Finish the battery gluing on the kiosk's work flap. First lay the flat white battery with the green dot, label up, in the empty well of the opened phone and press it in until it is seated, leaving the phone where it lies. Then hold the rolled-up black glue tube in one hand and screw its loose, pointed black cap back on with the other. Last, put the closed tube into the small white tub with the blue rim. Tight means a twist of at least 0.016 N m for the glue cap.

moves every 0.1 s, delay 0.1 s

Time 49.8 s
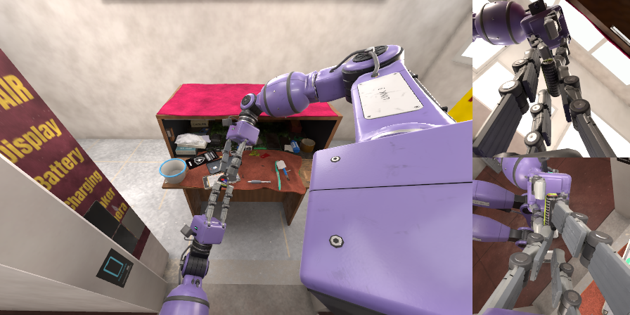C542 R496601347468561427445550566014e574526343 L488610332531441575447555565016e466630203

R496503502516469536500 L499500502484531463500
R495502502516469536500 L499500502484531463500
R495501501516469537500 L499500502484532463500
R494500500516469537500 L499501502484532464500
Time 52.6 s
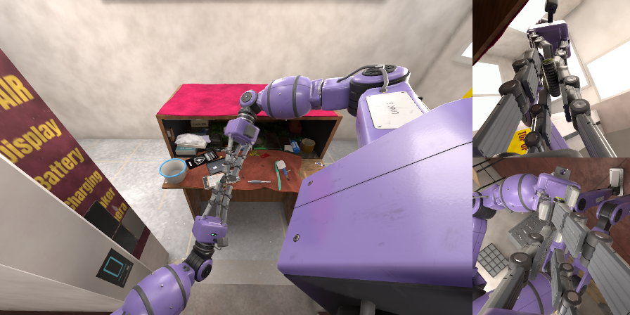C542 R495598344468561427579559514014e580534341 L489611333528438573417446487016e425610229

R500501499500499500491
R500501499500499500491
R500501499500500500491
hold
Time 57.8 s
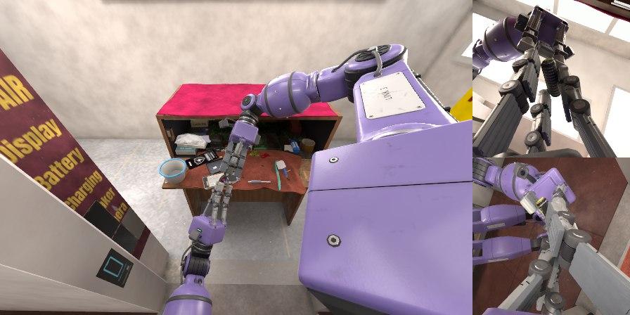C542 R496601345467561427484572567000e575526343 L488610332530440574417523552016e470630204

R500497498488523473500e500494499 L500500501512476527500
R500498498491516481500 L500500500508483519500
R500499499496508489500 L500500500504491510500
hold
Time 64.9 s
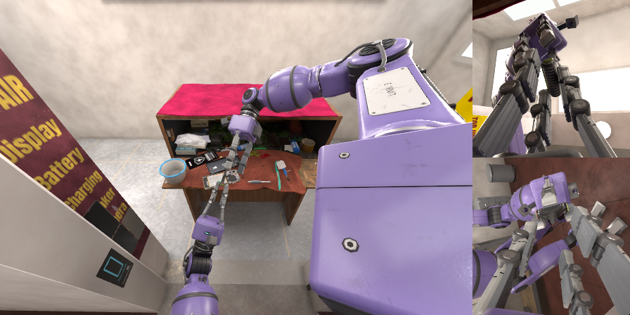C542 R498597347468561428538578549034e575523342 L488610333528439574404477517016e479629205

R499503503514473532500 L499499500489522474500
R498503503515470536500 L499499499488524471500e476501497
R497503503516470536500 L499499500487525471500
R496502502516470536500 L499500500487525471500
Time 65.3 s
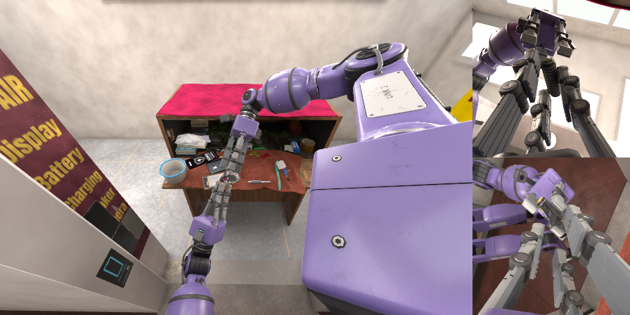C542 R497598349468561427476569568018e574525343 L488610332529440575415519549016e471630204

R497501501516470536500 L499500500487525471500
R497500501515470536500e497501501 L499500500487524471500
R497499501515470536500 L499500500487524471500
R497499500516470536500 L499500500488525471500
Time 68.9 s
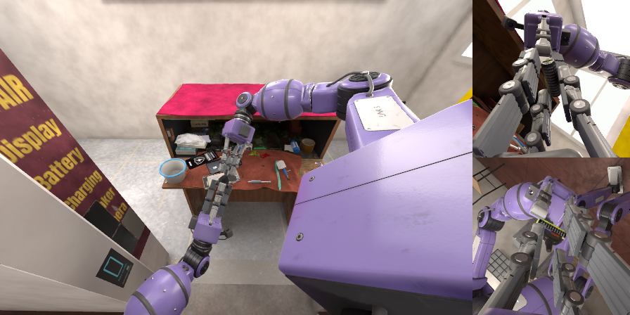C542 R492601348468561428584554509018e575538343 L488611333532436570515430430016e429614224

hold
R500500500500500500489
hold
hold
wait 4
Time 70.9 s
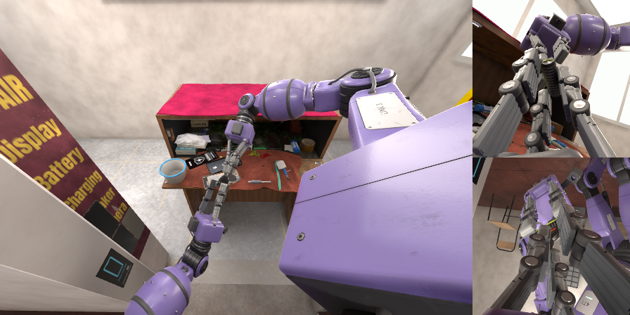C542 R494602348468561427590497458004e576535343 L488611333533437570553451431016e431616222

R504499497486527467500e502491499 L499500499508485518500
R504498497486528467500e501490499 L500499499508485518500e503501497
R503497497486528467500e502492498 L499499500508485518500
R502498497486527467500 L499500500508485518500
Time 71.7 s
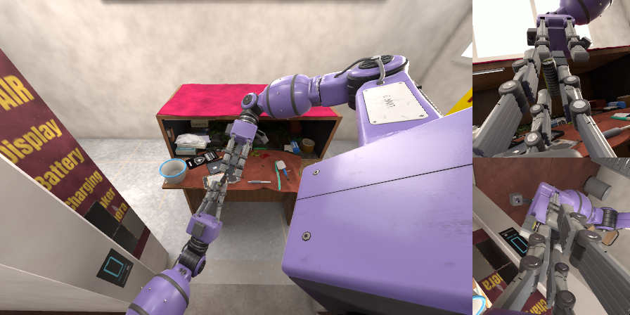C542 R497600345468561428492422438004e577530342 L487611333535439571592507461016e434619217

R498496497486527467500 L500500500508485518500
R498496498486528467500 L500500500508485518500
R497496498486528467500e498494500 L500499500508485517500
R496497499486527467500e496494501 L500499499508485517500
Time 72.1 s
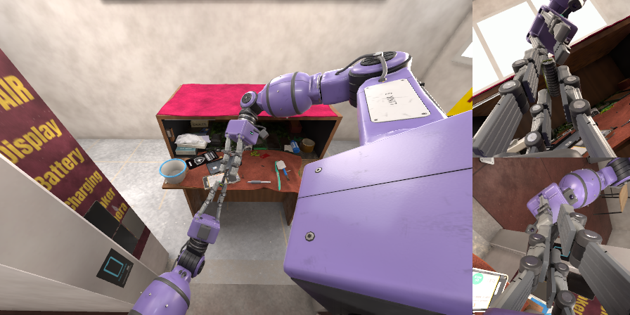C542 R496599344468561427440428466004e578528342 L487611333536439571593533482016e437621214

R496497500486527468500 L499499499508484518500
R496498500486527469500 L500499500507485518500
R496499500488522474500 L501500500506488514500
R497499500492515481500 L500500500504492509500
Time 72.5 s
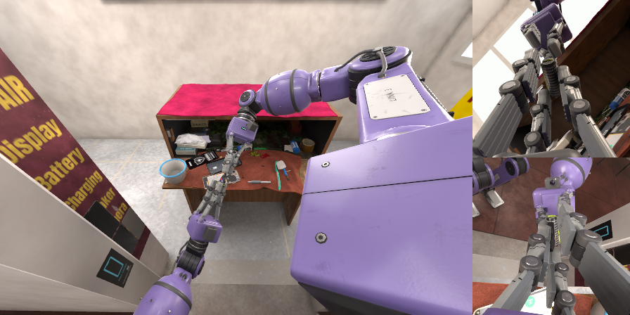C542 R494597344468561427406470517004e576526342 L487610333535441572579560511016e441623211

R498499501496508490500 L500500500502496505500
hold
R500500500
hold
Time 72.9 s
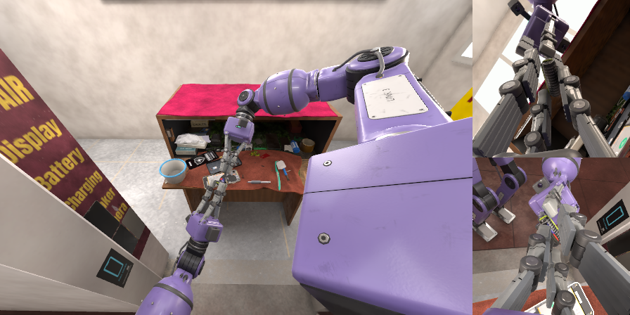C542 R493597344468561427406489532004e575526343 L487610333535441573572567519016e442624210

R500500500500500500495
hold
R500500500500501499500
R499500500497505494500
R498500500494510488500
R497500502492517481500
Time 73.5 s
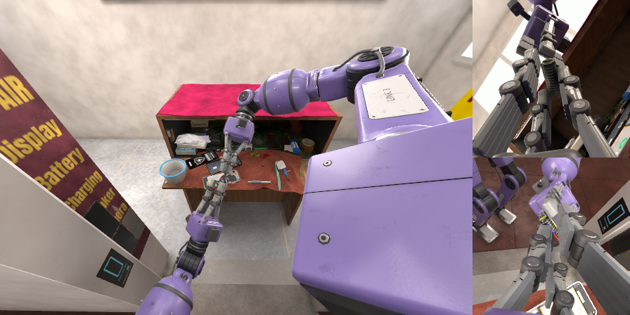C542 R493597344468561427407493535000e575526343 L487610333535441573572567519016e442624210

R495500503489522475500
R495500503488524472500
R495501504488524471500
R495502504488525471500
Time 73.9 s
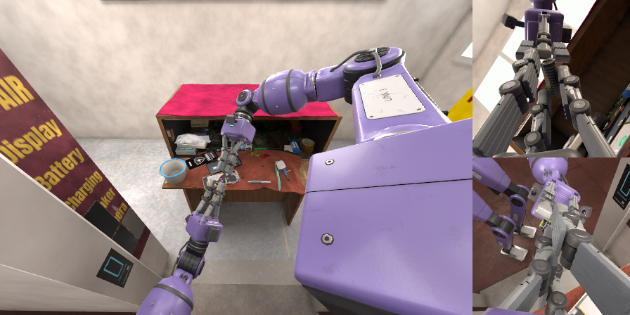C542 R492597344468560427425531558000e574527343 L487610333534442574572567520016e442624210

R496503505488525471500
R497504505488525471500e494498502
R498504505488524471500
R499504504488524471500
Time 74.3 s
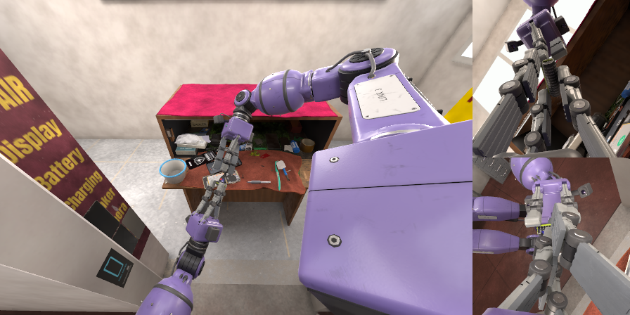C542 R491598346468560427471567568000e572527344 L487611333535442574572567519016e442624210

R500504504489524472500 L500499499501500500500
R501503503491519477500
R501502502493514484500
R501501502496507491500
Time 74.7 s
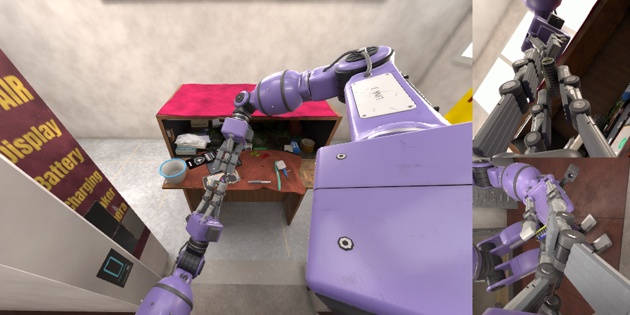C542 R490599347468561427522579556000e570527345 L487610333535441573572567519016e442624210

R501500501499502497500
hold
R500500500
hold
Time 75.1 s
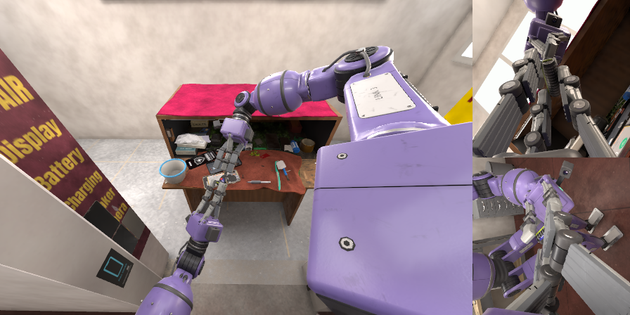C542 R490599347468561427532579552000e570527345 L487610333535441573572567519016e442624210

hold
R502497504
R504494507
R505491511 L500501500
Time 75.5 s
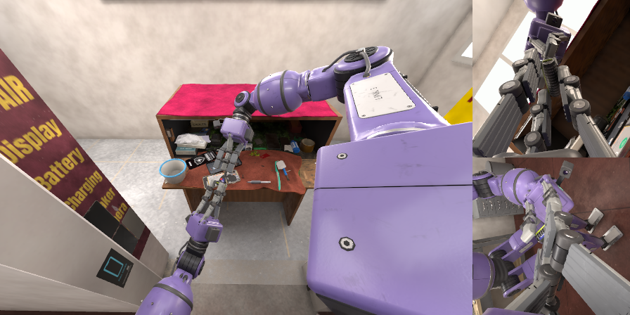C542 R491599347468561427532579552000e570527345 L487610333535441573572567520016e442624210

R507489512501499501500
R513488512502496505500
R521487510504492509500 L500500500499500501500
R529488506506488514500 L496499502495498503500
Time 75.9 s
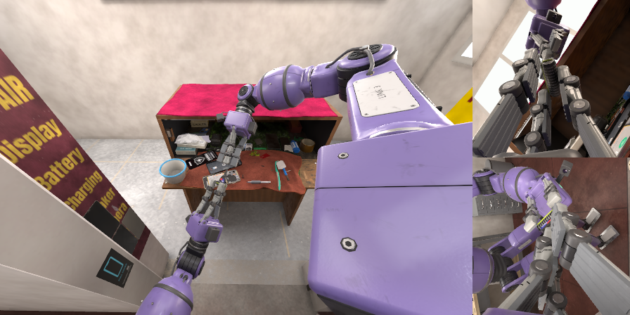C542 R495595353468561427528579554000e572525344 L487610333535441573572567520016e442624210

R535488503508485518500 L492498504489497505500
R537488502508484519500 L487498506482495508500
R536489503508484519500 L483498507476493511500
R534490503508484518500 L480498507472492512500
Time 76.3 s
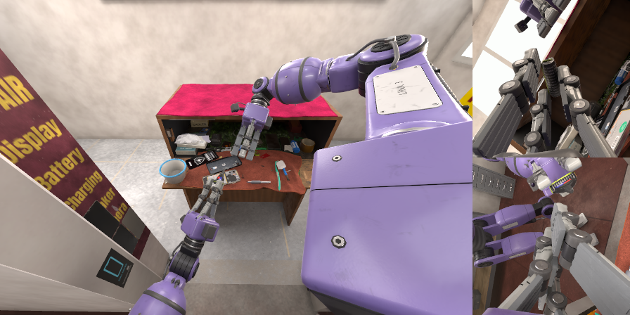C542 R509589355468561428496576565000e580521340 L484609335535456583566575511016e438624204

R532490502507485517500 L479497508471491512500
R526492502505488513500 L477498509471491513500
R517495502504492509500 L476497511471492513500
R508498501 L473496514471492513500e486488539
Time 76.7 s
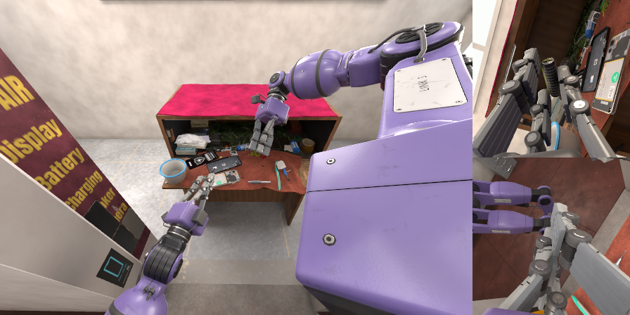C542 R522585356468561427465563569000e585517335 L475608338528501596550585484016e433623200

L471494517471491513500
R500500500 L469493520470491513500
L468491522470492513500
L466490523470492513500
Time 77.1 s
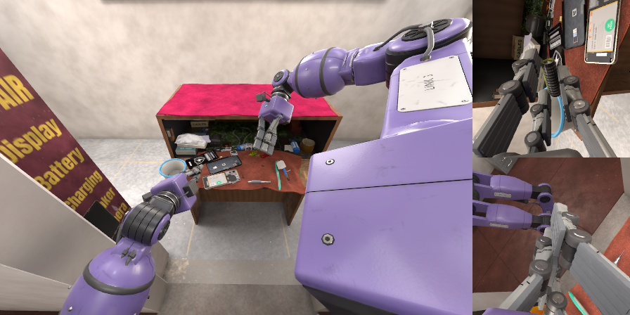C542 R525584356468561427460561569000e586516334 L462605345512546588538580454016e426614221

L466489523470491513500
L467490522473492512500
L469493520477494511500
R500500500 L472500517484495507500
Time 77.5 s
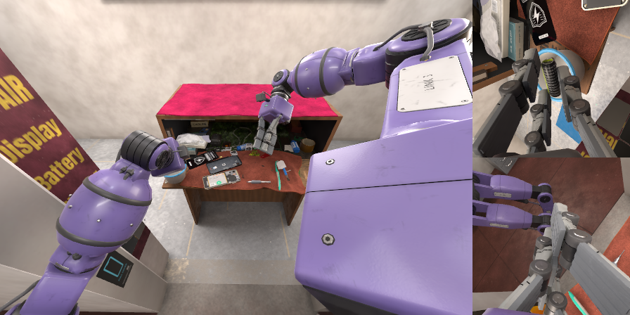C542 R524584356468561427460561569000e586516334 L448600356491579561532560427016e421591250

L477507515491497504500
L481512512
L485511509
L491507505
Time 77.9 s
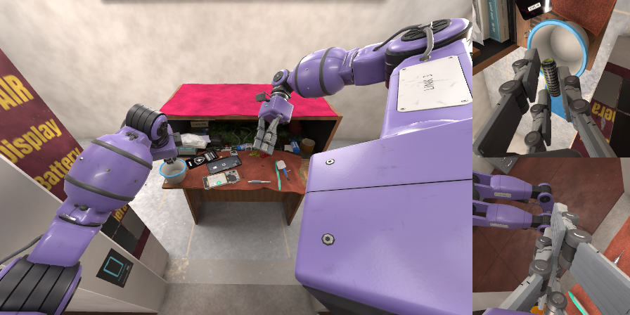C542 R524584356468561427460561569000e586516334 L438602362482587546531549419016e422580260

hold
L500501500
hold
hold
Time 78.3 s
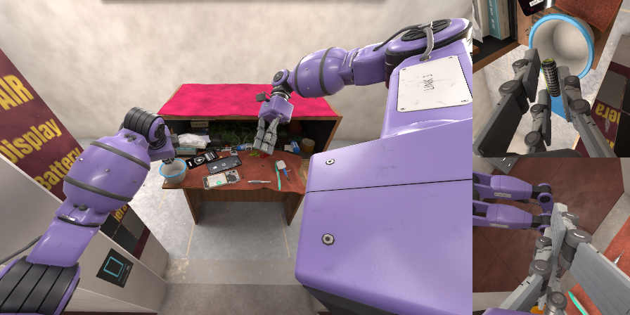C542 R525584356468561427460561569000e586516334 L435604364482587547531550419016e422580260

hold
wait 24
R500500500500499500540 L499509502
R500500500500499500540 L498518504
R500500500500500500540 L498525506
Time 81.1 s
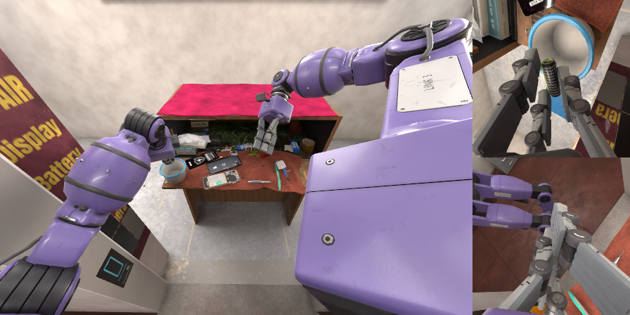C542 R524584356468561427460561568000e586516334 L435606364482587547531550419016e422580260

R500500500500500500540 L498527507
R500500500500500500540 L498525506
R500500500500500500540 L498520504
L499514503
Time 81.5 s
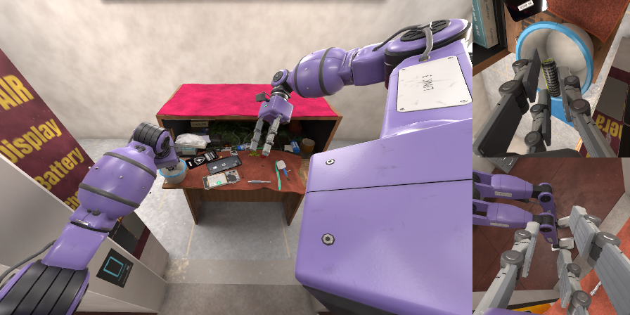C542 R524584356469561427460561568030e586516334 L434616367482587546531550419016e425584259

L499510503
L499509503
L499509502
L500506501
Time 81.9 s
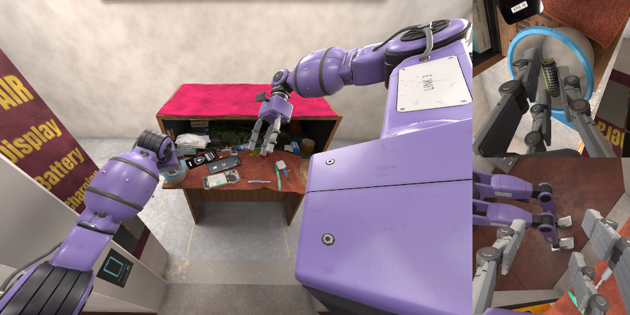C542 R524584356468561427460561568060e586516334 L434622368482587547531550419016e426585259

hold
hold
hold
hold
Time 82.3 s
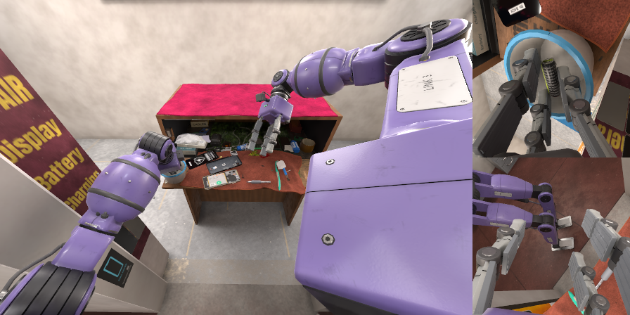C542 R524584356468561427460561568060e586516334 L434624369482587547531550419016e426585259

L499500500500500500511
hold
hold
hold
hold
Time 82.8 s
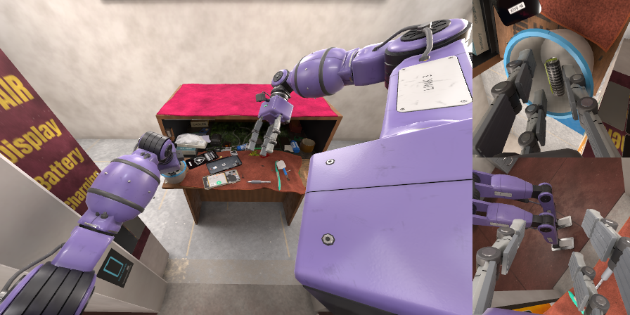C542 R525584356468561427460561568060e586516334 L433624369482587547531550419027e426585259

hold
hold
hold
L501494497
L502487494
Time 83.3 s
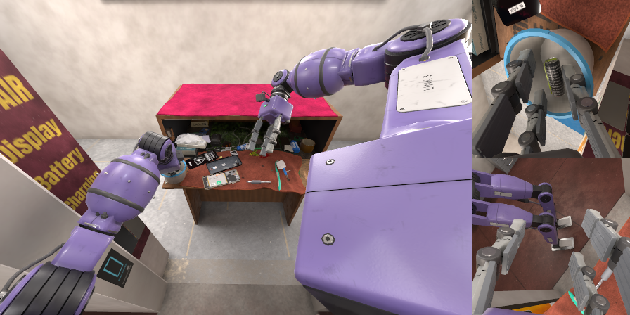C542 R524584356468561427460561568060e586516334 L433624369482587547531550419027e426585259

L503484493
L503484494
L503484494
L502484494
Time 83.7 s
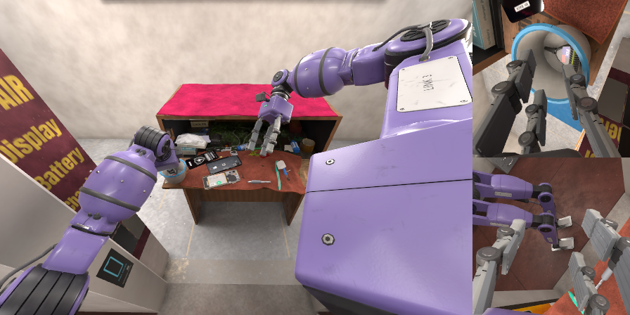C542 R524584356468561427460561568060e586516334 L435617366482586547531550419027e424585258

L502480493
L503475492
L504468491
L505463490
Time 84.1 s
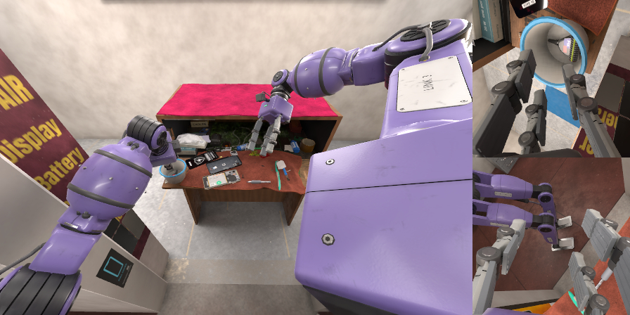C542 R525584356468561427460561568060e586516334 L436607362482586547531550419027e422583258

L504468491
L502477493
L501488497
hold
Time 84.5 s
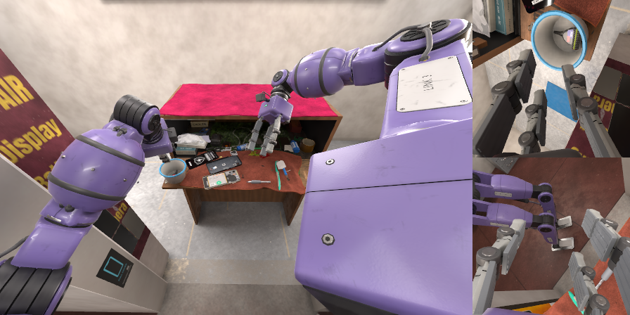C542 R524584356468561427460561568060e586516334 L437594358482586547531550419027e420578259

hold
hold
hold
hold
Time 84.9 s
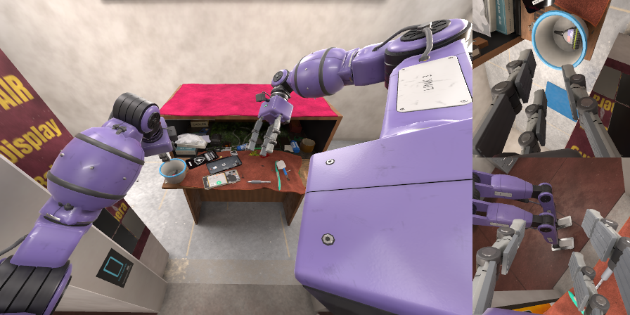C542 R524584356468561427460561568060e586516334 L437594359482587547531550419027e420578260

hold
hold
hold
hold
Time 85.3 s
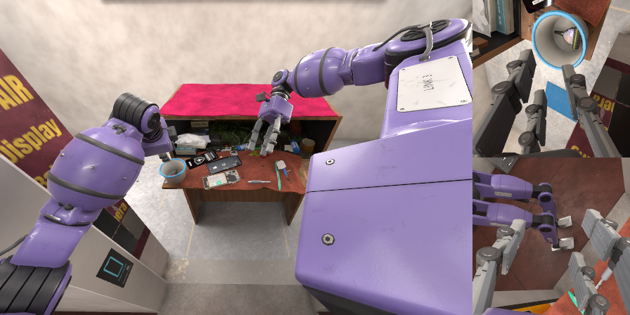C542 R524584356468561427460561568060e586516334 L437594359482587547531550419027e420578260

hold
hold
hold
hold
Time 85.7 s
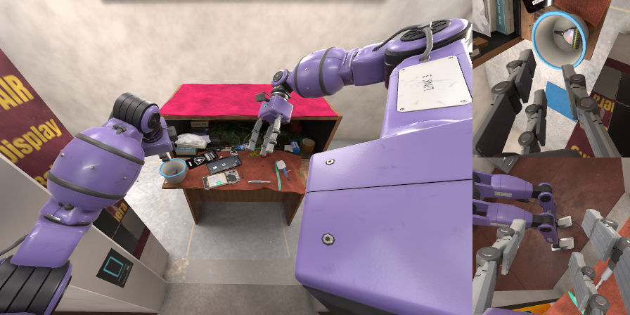C542 R524584356468561427460561568060e586516334 L437594359482587547531550419027e420578260

done
